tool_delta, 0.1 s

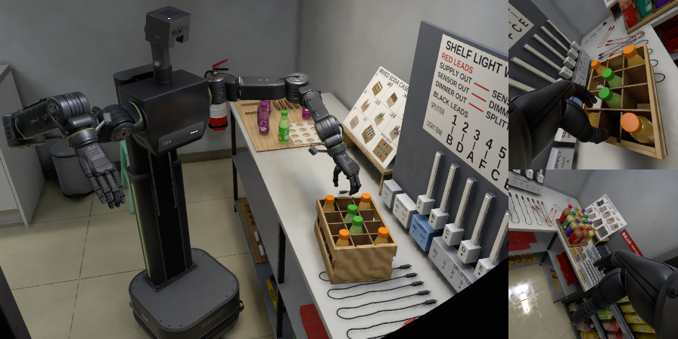R -333 556 814, 0 100 1, 68 0 -73, 81, tips 13 -10 103, 18 89 104, 3 90 105, -11 90 102, -24 88 86. L 288 799 1180, 0 100 1, -69 -1 73, 50, tips 12 -8 104, 20 -70 105, 6 -71 105, -8 -34 55, -18 -32 49. Base. Camera 1806, 0 52 85, 100 1 0

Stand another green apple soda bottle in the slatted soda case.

R503499498500500500500 L498501500500500500500t500500500i500500500m500500500r500500500l500500500 B478523539
